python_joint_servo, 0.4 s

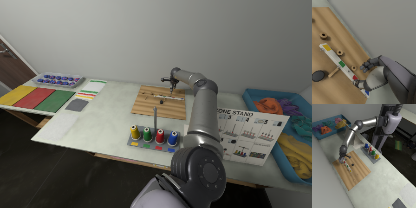R joints 112 69 34 52 105 50 -144, 461 -597 94, -15 21 -97, 55 -79 -25, 31, tips 13 18 105, 20 61 106, 5 61 105, -9 34 55. Torso joints 767. Base. Head -45 49. Camera 103 -61 657, 47 -47 -75, -71 -70 0
arm.servo_j([1.958, 1.201, 0.602, 0.902, 1.838, 0.872, -2.519])
arm.gripper.move(0.031)
arm.move_thumb(0.013, 0.018, 0.105)
arm.move_index(0.020, 0.061, 0.106)
arm.move_middle(0.005, 0.061, 0.105)
arm.move_ring(-0.009, 0.034, 0.055)
torso.move(0.767)
base.move(0.000, 0.000, 0.000)
head.move(-0.792, 0.849)

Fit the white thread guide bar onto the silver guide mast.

arm.servo_j([1.960, 1.212, 0.605, 0.902, 1.842, 0.872, -2.534])
arm.gripper.move(0.030)
arm.move_middle(0.005, 0.062, 0.105)
arm.move_ring(-0.009, 0.034, 0.054)
base.move(0.028, 0.020, 0.000)
head.move(-0.790, 0.849)
